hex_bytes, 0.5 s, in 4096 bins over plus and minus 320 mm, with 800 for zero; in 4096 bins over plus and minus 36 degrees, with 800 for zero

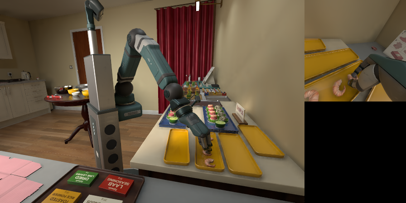R 182 295 485, 32 95 6, 20 0 -98, 2, tips 16 35 124, 16 60 125, 6 44 70. Base. Camera 314, -1 23 97, 100 4 0

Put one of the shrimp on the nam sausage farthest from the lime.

7F48177FB8AD522485FFF8088018018008008008008017F9800800800
